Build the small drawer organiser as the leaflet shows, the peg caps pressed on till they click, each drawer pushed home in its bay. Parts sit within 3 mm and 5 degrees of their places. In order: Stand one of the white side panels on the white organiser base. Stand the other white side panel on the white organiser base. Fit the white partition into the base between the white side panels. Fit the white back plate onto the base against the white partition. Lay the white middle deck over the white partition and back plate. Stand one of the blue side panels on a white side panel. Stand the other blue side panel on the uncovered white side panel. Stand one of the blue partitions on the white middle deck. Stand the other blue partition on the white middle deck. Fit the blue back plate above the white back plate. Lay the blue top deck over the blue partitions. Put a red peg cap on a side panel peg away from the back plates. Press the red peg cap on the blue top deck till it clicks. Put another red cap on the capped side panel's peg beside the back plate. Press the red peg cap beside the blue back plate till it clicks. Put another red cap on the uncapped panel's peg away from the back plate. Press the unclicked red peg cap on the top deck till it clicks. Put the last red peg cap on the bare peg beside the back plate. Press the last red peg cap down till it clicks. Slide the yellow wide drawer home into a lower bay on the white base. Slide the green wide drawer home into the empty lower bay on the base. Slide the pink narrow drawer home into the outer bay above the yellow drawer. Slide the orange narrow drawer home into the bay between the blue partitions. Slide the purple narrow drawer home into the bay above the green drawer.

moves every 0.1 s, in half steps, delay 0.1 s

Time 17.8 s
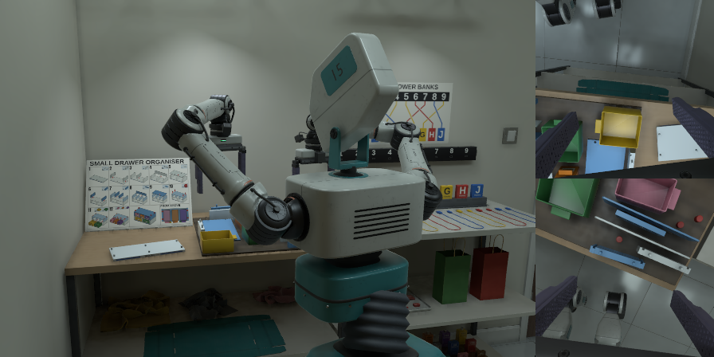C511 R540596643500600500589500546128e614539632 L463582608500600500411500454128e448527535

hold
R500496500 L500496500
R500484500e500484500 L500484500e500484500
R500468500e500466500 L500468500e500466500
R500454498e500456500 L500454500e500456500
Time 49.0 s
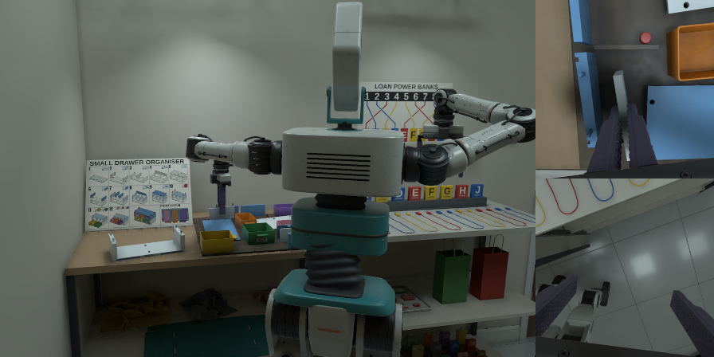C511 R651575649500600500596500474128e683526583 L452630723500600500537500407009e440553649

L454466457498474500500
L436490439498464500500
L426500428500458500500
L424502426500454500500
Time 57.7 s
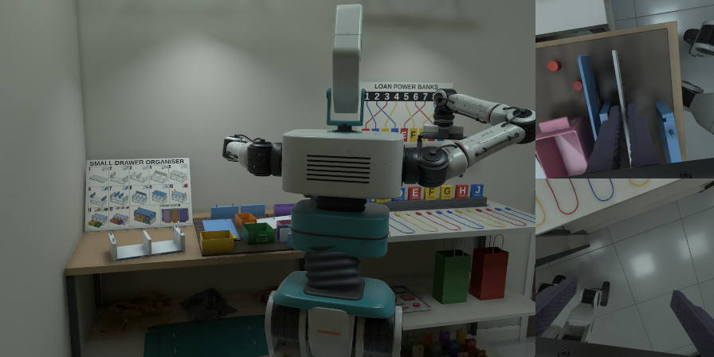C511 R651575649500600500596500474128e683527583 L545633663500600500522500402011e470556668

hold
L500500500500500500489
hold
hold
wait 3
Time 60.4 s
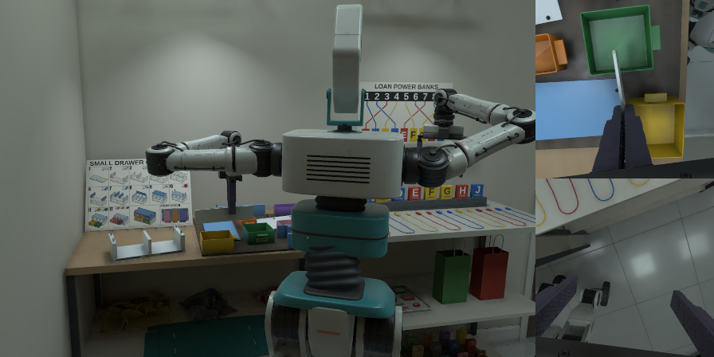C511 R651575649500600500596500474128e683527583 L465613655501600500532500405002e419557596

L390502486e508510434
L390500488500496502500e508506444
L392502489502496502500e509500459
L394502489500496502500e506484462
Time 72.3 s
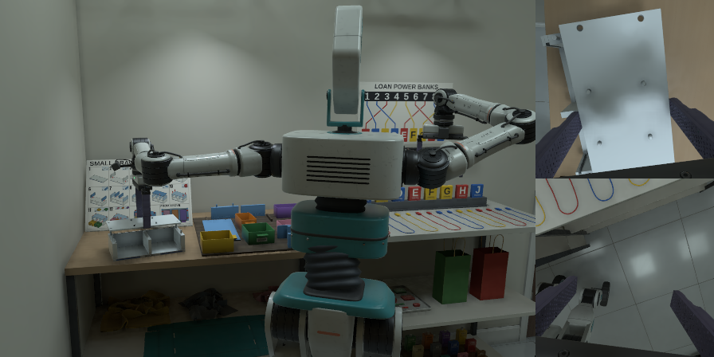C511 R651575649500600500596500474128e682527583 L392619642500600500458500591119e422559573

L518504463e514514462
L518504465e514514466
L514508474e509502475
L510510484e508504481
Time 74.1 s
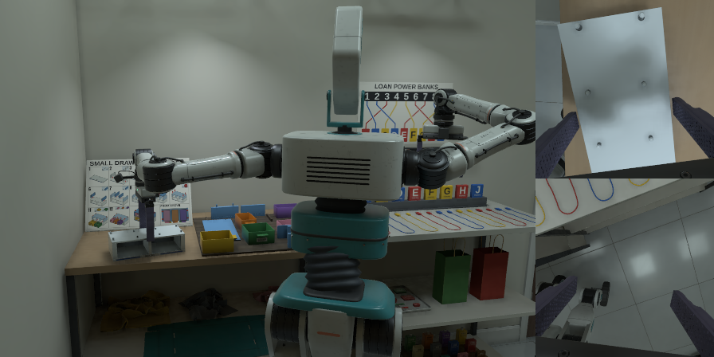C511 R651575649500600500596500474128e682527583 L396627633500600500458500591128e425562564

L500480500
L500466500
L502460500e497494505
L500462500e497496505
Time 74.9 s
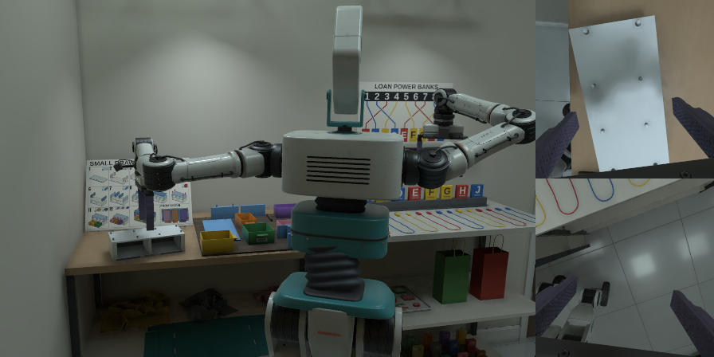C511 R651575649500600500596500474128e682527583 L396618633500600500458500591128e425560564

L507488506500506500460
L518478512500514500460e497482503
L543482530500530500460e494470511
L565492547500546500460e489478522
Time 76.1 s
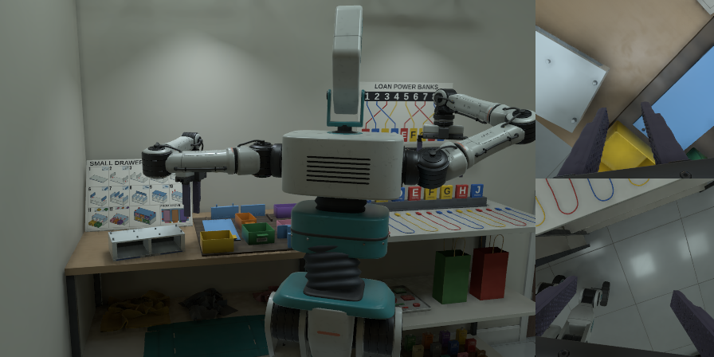C511 R651575649500600500596500474128e682527583 L437615661500600500556501583030e419555590

L594502537500566498500
L594502529500564500500e502502568
L594502521500564500500e504504566
L595500513500566498500
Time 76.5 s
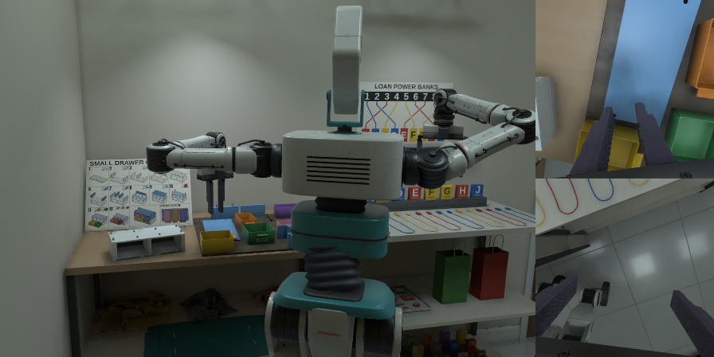C511 R651575649500600500596500474128e682527583 L457616668499600500589501546030e419555606

L598500503500566498500
L597504495500566498500
L599504487500566498500
L599502479500566498500
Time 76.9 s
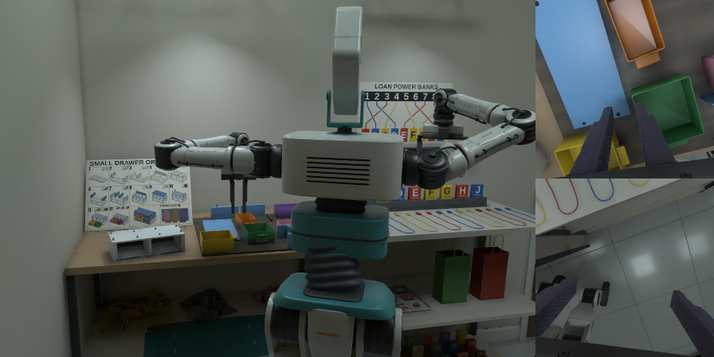C511 R651575649500600500596500474128e682527583 L479616668500600500600500497030e423554621

L599502470500564500500
Re500500502 L600502463500564500500e538494578
L600502456498564498500
L598500456498564498500
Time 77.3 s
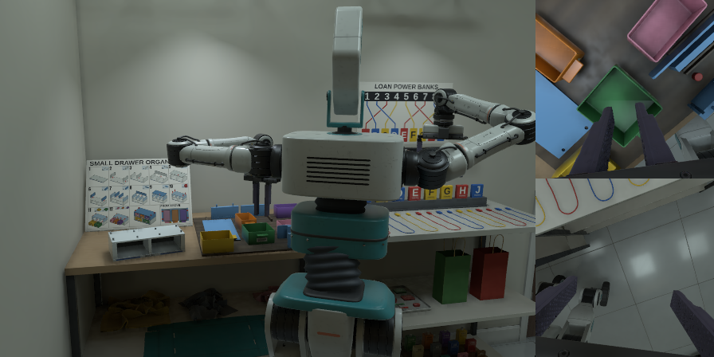C511 R651575649500600500596500474128e682527583 L501616661499600501586501449030e432553638

L598502454498564500500e569490589
L598502456500562500500e585488590
L593504459500558498500e589492579
L584506461498554498500e586498566
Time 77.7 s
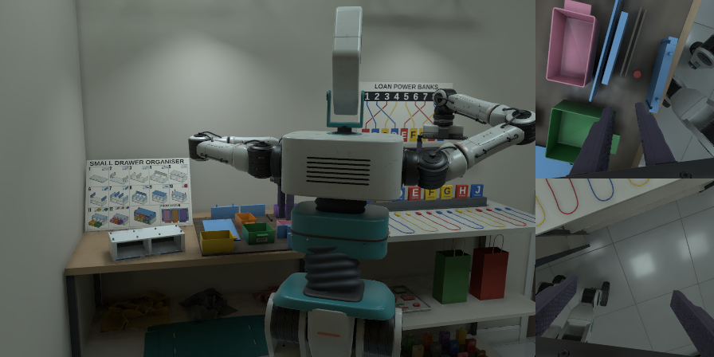C511 R651575649500600500596500474128e682527583 L519617652499600500558501418030e445552654

L559514472498538498500e564506543
L532520484500520498500e538508521
L511514494
hold
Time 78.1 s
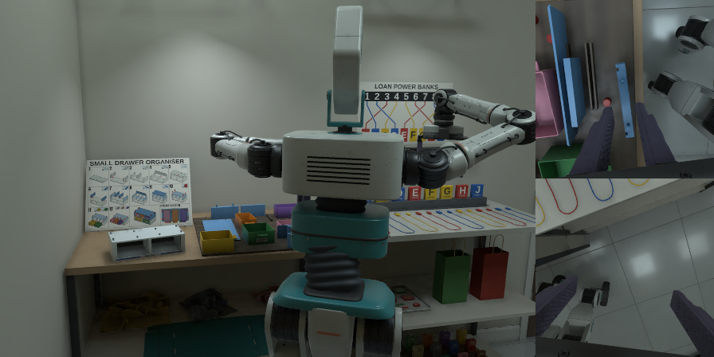C511 R651575649500600500596500474128e682528583 L533620645500600501531501405030e460553664

L500500502498500500500
L500500500
L500500500500500500500
L500502500
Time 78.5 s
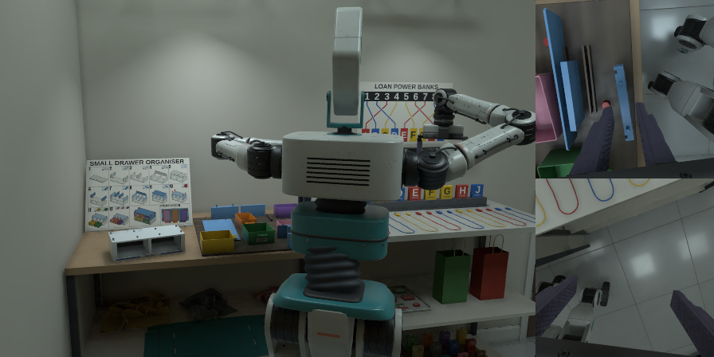C511 R651575649500600500596500474128e682528583 L533620645500600500530500405030e460553664

L500516500
L500534500
L500544500
L500546500
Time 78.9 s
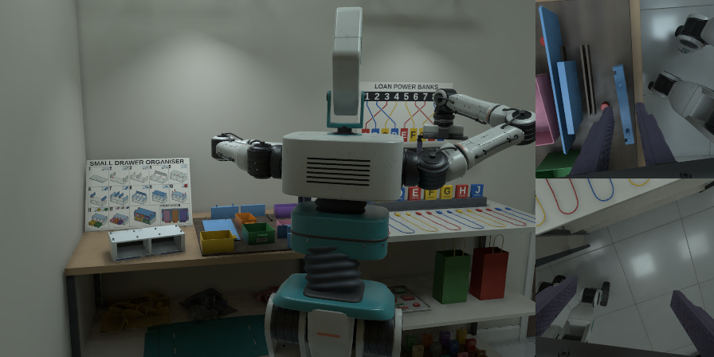C511 R651575649500600500596500474128e682528583 L533625645500600500530500405030e460556664

L500542500
L500536500500500500470
L500520500
hold
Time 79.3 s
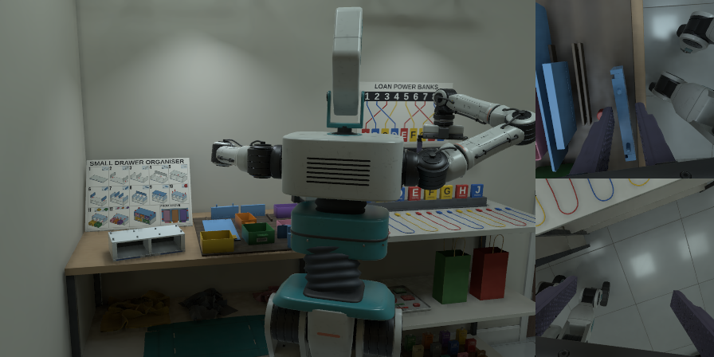C511 R651575649500600500596500474128e682528583 L533634645500600500530500405030e460560664

hold
hold
hold
L500498500
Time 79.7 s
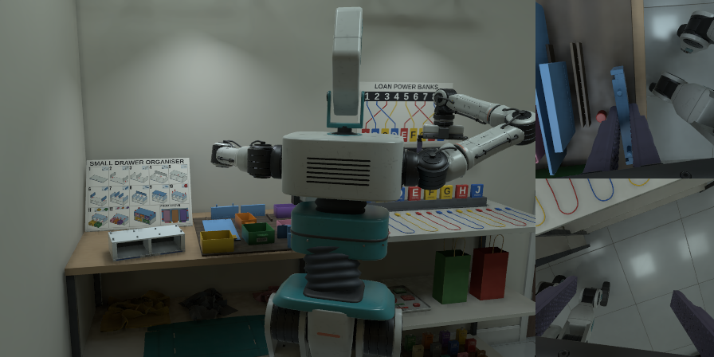C511 R651575649500600500596500474128e682528583 L533634645500600500530500405013e460560664

L500484500
L498464502
L486440507500494500500
L470426516500486500500
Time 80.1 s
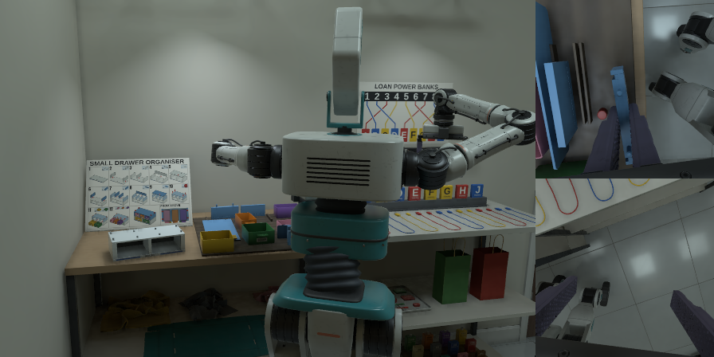C511 R651575649500600500596500474128e682528583 L532628646500600500531500405013e458556663

L445432529500476500500
L424448541500468500500e418476437
L412466546500462500500e414488424
L406482547500460502500e423498420
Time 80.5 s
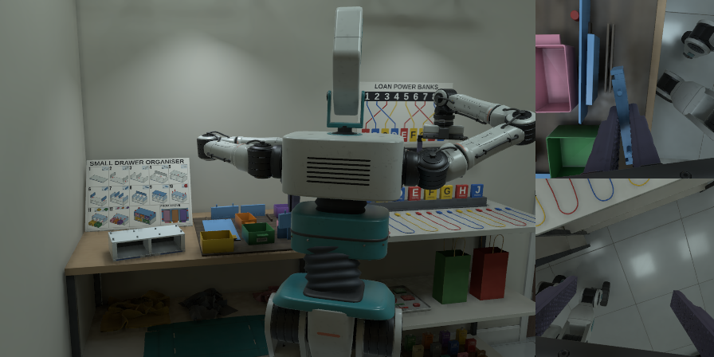C511 R651575649500600500596500474128e682527583 L519614653501600500549500413013e441551650

L404492547500458502500e432506418
L403494548500458502500e442506420
L401498542500458502500
L399500533502456502500
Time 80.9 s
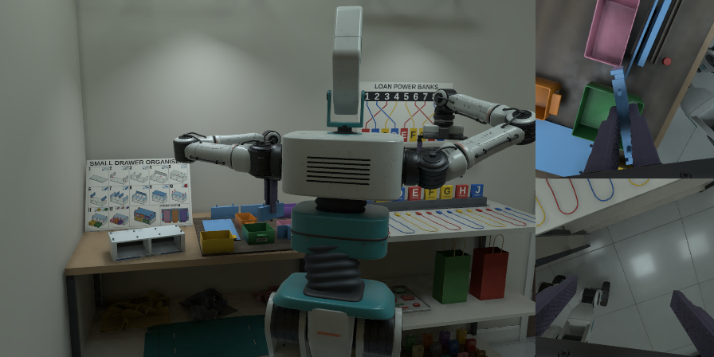C511 R651575649500600500596500474128e682527583 L501613662501600499571499430013e430552636

L395498522502454502500
L394498509500454500500
L394498497500454500500
L396498490502454502500e482510414
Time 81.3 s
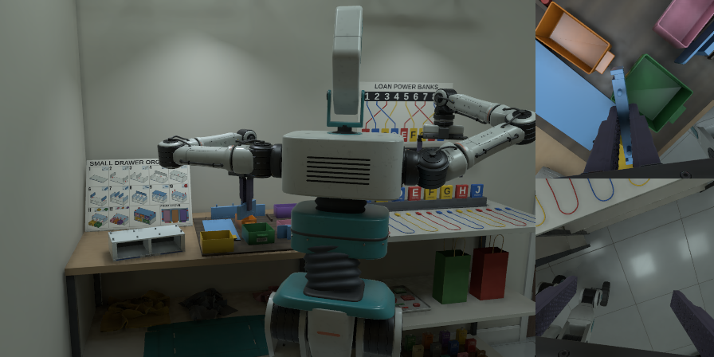C511 R651575649500600500596500474128e682527583 L475613667501600500593499462013e420554613

L396498477502454502500e488512413
L399498466500456502500e493512410
L403498456500458502500e499508410
L406500453500460502500e505510413
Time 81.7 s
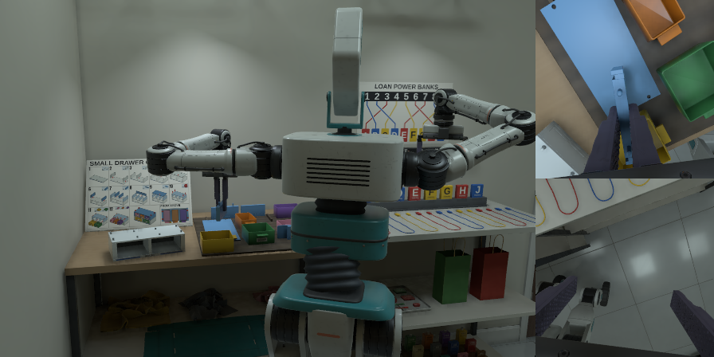C511 R651575649500600500596500474128e682528583 L453612662501600500600499496013e419557592

L410500452500460500500e509510420
L413502450498460500500
L416504453498464502500e513486433
L423506459500468502500e514478446
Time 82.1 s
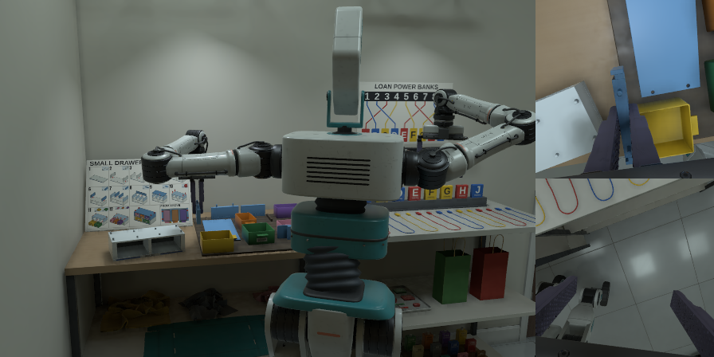C511 R651575649500600500596500474128e682527583 L433612651501600500597499526013e421557576

L441510469500474502500e511488459
L463512480500484502500e508498475
L484508490500492502500e505504489
Le501500496
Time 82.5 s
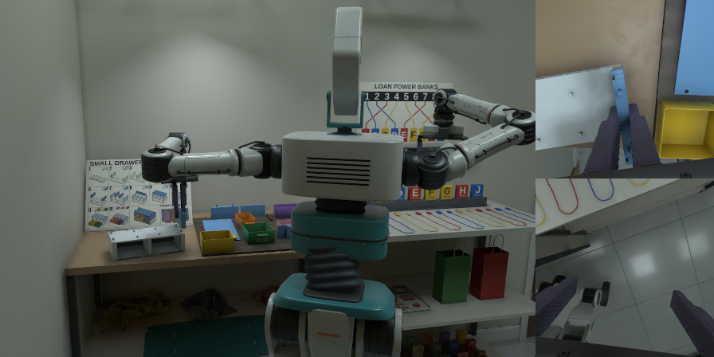C511 R651575649500600500596500474128e682527583 L422615645500600500591500542013e423556570

hold
hold
hold
L500500500
L500504500
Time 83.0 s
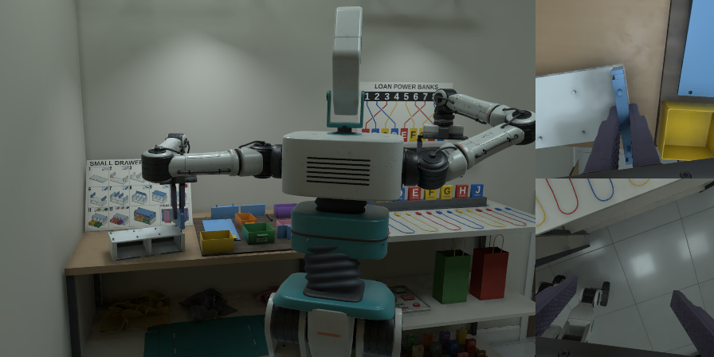C511 R651575649500600500596500474128e682527583 L422615645500600500591500542013e423555570

L500510500
L500514500
L500516500
L500514500
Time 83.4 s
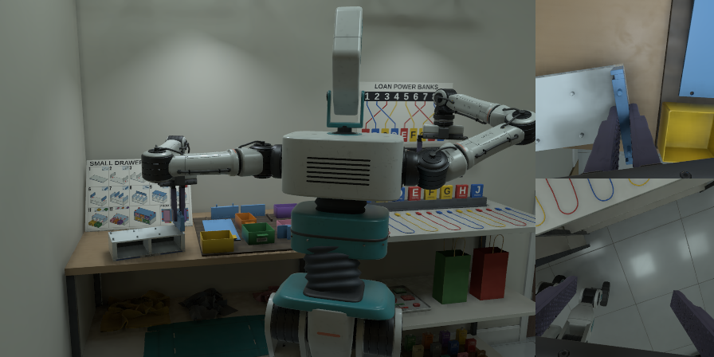C511 R651575649500600500596500474128e682527583 L422617645500600500591500542013e423555570

L500512500
L500508500
L500506500
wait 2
L500506500500500500513
hold
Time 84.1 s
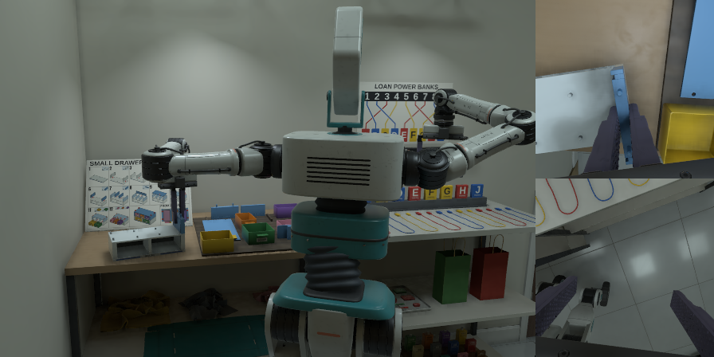C511 R651575649500600500596500474128e682527583 L422619645500600500591500542013e423555570

hold
hold
hold
hold
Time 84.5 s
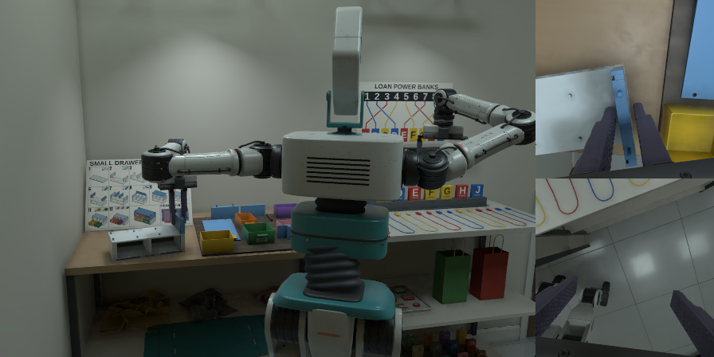C511 R651575649500600500596500474128e682527583 L422619645500600500591500542026e423555570

L500490500
L500476500
L500460500e499502506
L500446498e496498507
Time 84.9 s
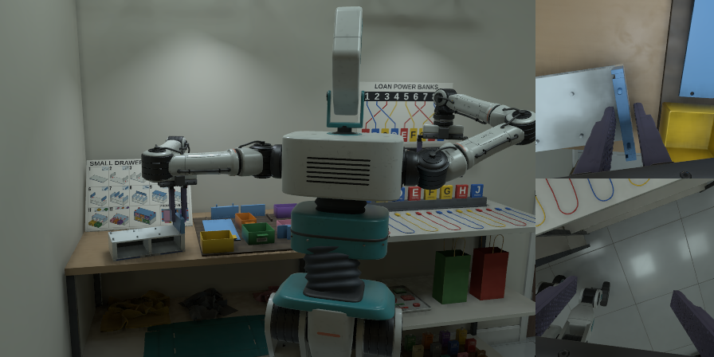C511 R651575649500600500596500474128e682527583 L422616645500600500591500542026e423555570

Re500500498 L501440504500498498504e498472510
L505440515500492500500e496452520
L514456540500482500500e491450539
L524486569500470500500e485468566
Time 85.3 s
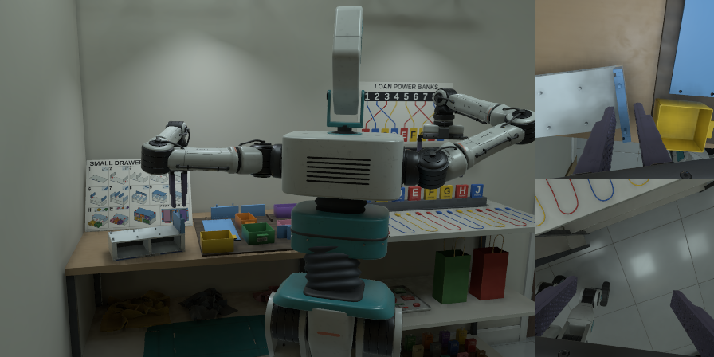C511 R651575648500600500596500474128e682527583 L423602649500600500588500548027e422547574

L530508588498460500500
L534516598500456500500
L535518600502456500500
L536518598502454500500
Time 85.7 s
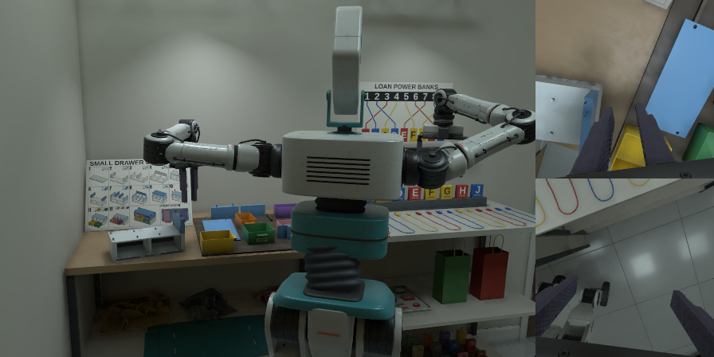C511 R651575649500600500596500474128e682527583 L430605669500600500568500573030e419547596

L535518600500454500500
L535518600500454500500
L535520600502454500500
L534518599502454502500
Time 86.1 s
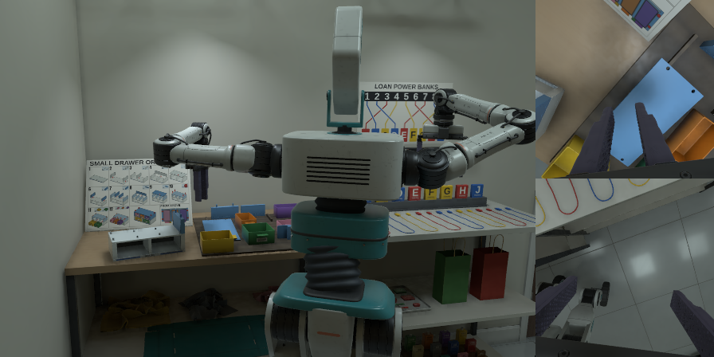C511 R651575649500600500596500474128e682527583 L439609691501600499539500592030e422553619

L534516599502456502500
L535516600502456500500e545518594
L534518599502454500500
L533516601502454502500
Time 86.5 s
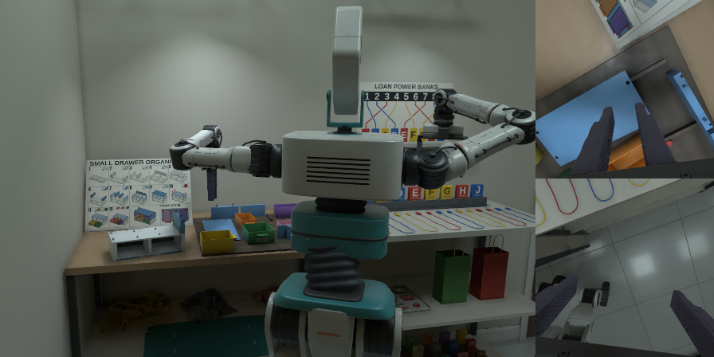C511 R651575649500600500596500474128e682527583 L446613713501600499506501600030e433558640

L532518599502456502500
L530518597503458503500
L524520577503464503500
L514522548502478502500
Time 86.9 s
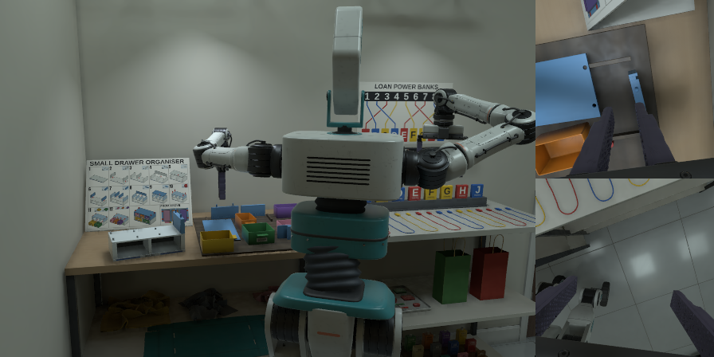C511 R651575649500600500596500474128e682527583 L454618732501600499475501597030e451559658

L503518523502490500500
L500508510
hold
hold
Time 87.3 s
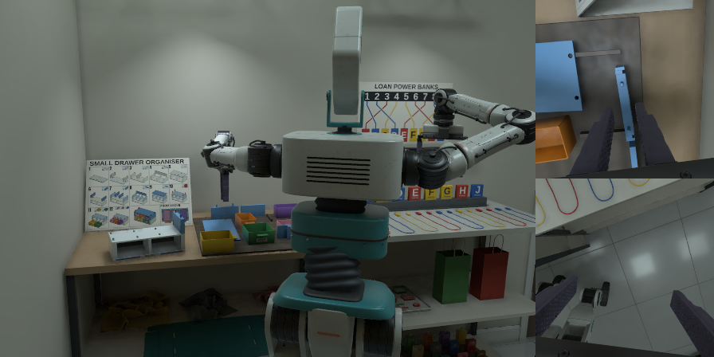C511 R651575649500600500596500474128e682527583 L455620735501600500471500596030e454560660

L498500500
hold
L500504500
L502516500
L502532502
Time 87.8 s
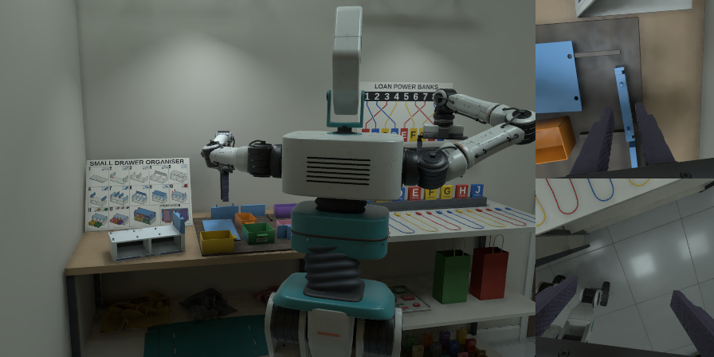C511 R651575649500600500596500474128e682527583 L454621735500600500471500596030e454560660

L502544502
L500548500
L500542500
L500534500
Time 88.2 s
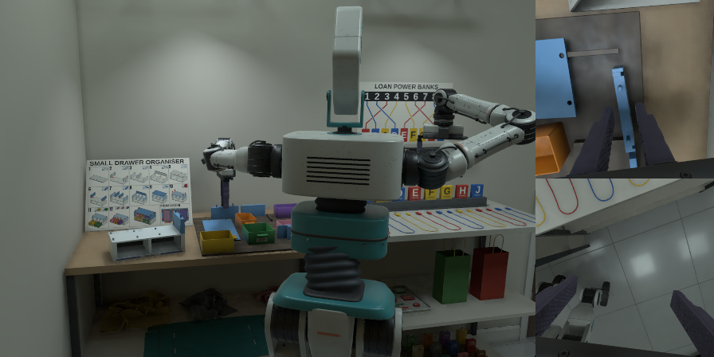C511 R651575649500600500596500474128e682527583 L455630735500600500471500596030e455564660

L502520500
hold
L500500500
L500500500500500500470
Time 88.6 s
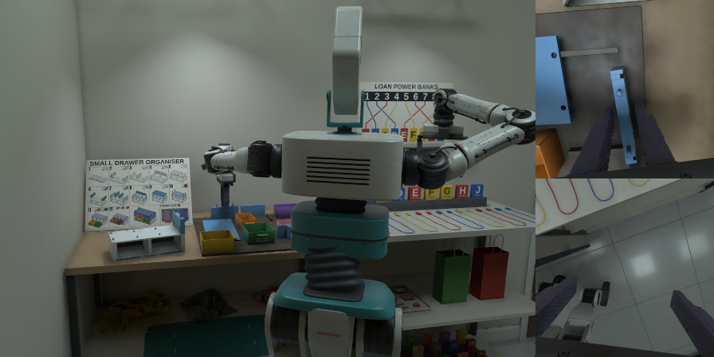C511 R651575649500600500596500474128e682527583 L455634735500600500471500596030e455565660

hold
L500500500
hold
hold
hold
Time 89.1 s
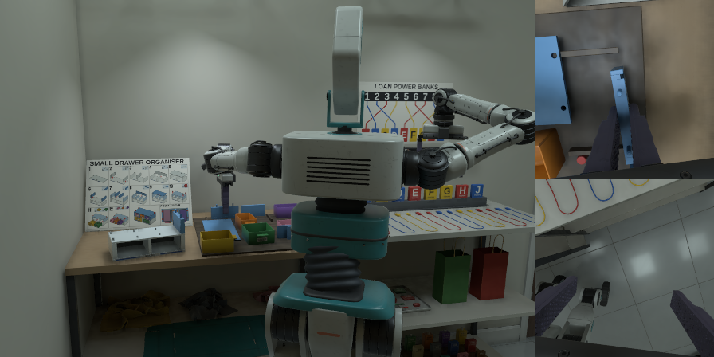C511 R651575649500600500596500474128e682527583 L455634735501600500471500596013e455565660

L500498500
L500484500
L497466497
L485448482500506500500
L469438465500514500500
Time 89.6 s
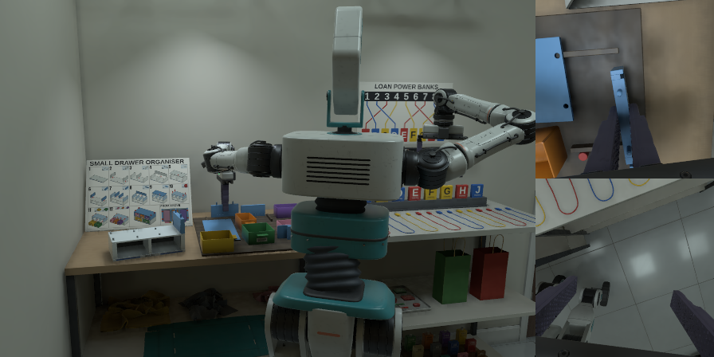C511 R651575649500600500596500474128e682527583 L454629735500600500471500596013e452563659

L450446446500520500500
L439462433500526500500
L433476424498530500500
L431482421498530500500
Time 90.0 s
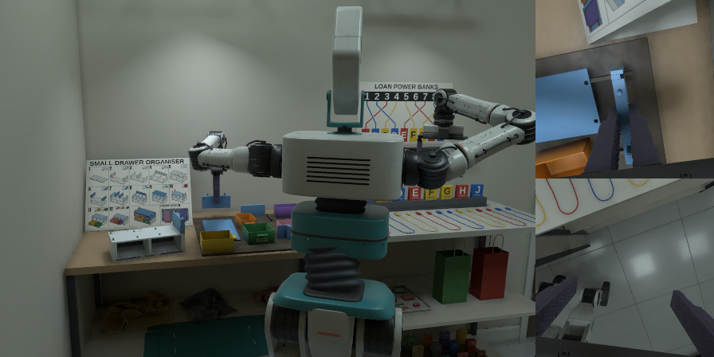C511 R651575649500600500596500474128e682527583 L443618723500600501488499599013e437560645

L431486423498530500500
L431490423498530500500
L431492421498530500500
L432492420500530500500
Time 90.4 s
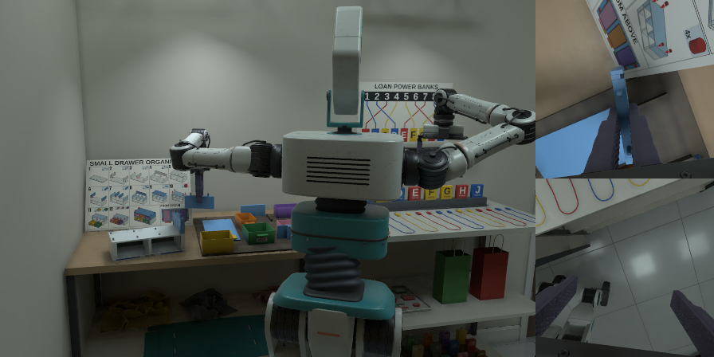C511 R651575649500600500596500474128e682527583 L427616706500600500511500599013e426557629

L434492420500530500500
L436494418498530500500
L436494416498530500500
L436492416500530498500e486476425
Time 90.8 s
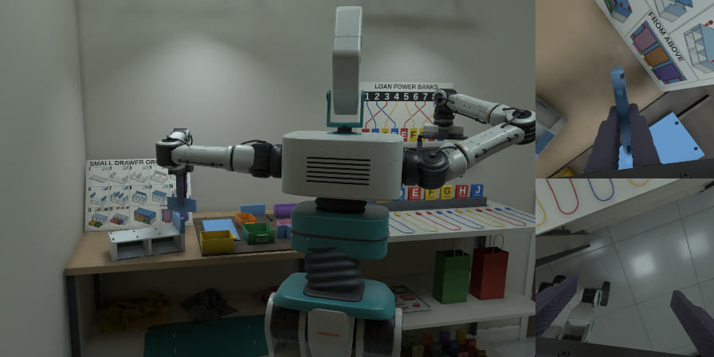C511 R651575649500600500596500474128e682527583 L413614688500600500533500594013e420551611

L439492415500530498500e490484424
L441492415500530500500e495484427
L443494414498530502500
L444494412498530502500
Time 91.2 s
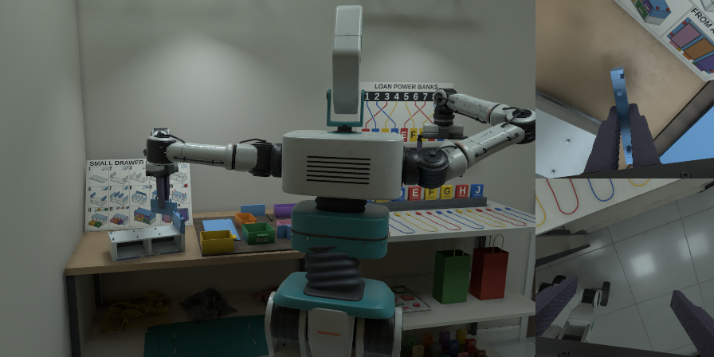C511 R651575649500600500596500474128e682527583 L401613672500600501552499586013e419548598

L445492412500532500500
L446492410500532500500e507494438
L448494411500530500500
L449494413498528500500
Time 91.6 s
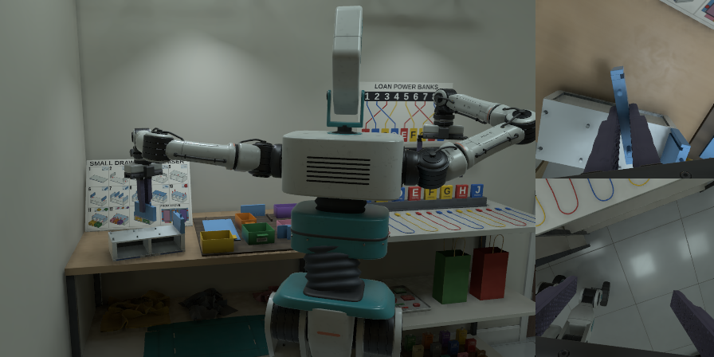C511 R651575649500600500596500474128e682527583 L387611650500600501572500569013e421544580

L451496416498528500500
L450500418500528500500
L452508420500528500500e513508460
L459512427500526502500e509510469
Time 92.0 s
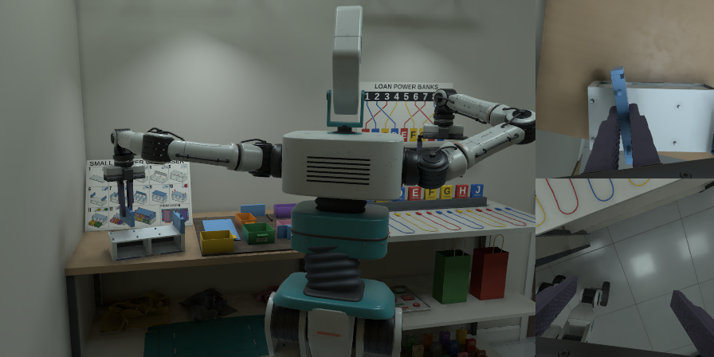C511 R651575649500600500596500474128e682527583 L376611631501600501585499553013e423544571

L470518448498518502500e506510481
L482520469498510502500
L490514488
L497506495500502500500
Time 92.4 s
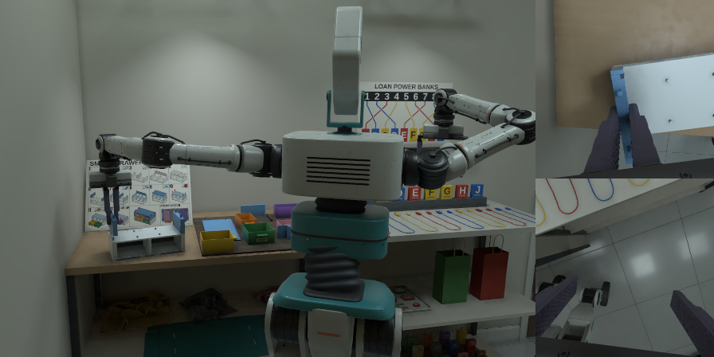C511 R651575649500600500596500474128e682527583 L370615621500600500591500542013e424546569

hold
hold
L502506500
L502512500
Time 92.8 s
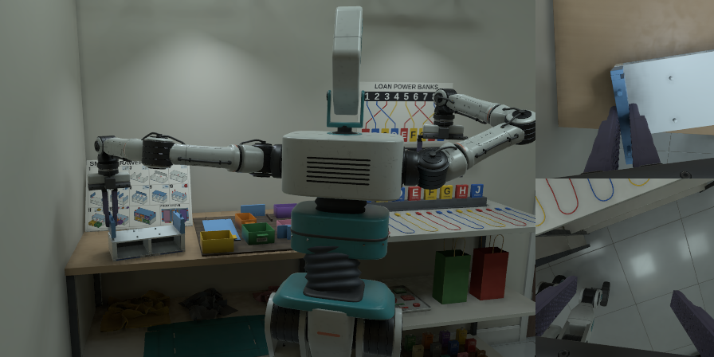C511 R651575649500600500596500474128e682527583 L370615621500600500591500542013e424546568

L500514500
L500514500
L500514502
L500512502
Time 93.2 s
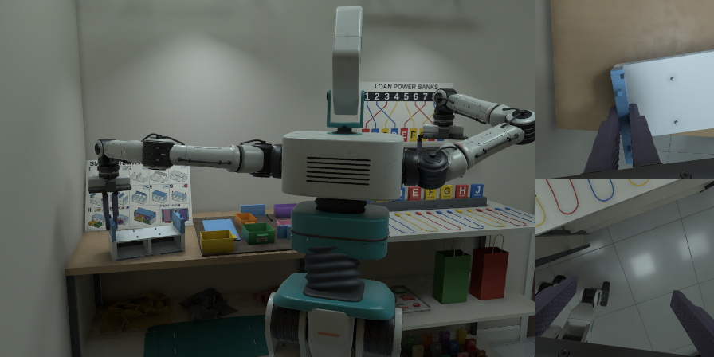C511 R651575649500600500596500474128e682527583 L370618621500600500591500542013e424547569

hold
hold
hold
L500508500500500498513
hold
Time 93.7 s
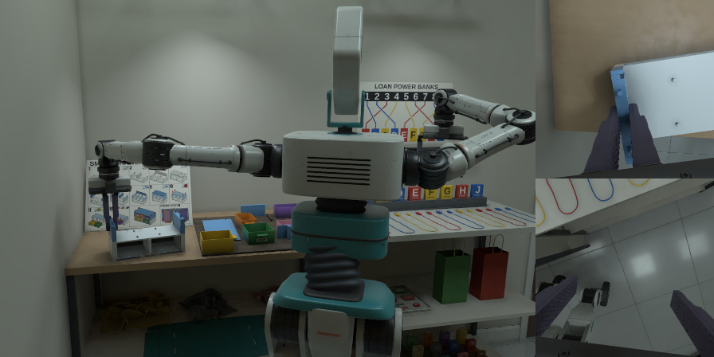C511 R651575649500600500596500474128e682527583 L370618621500600500591500542013e424547569

L500508500500500500500
hold
hold
hold
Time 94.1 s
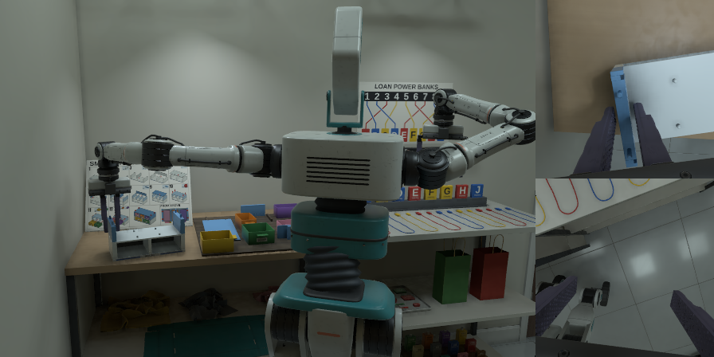C511 R651575649500600500596500474128e682527583 L370620621500600500591500542026e423547569

L500490500
L500474500
L500458498500500500540
L500444500500500500540
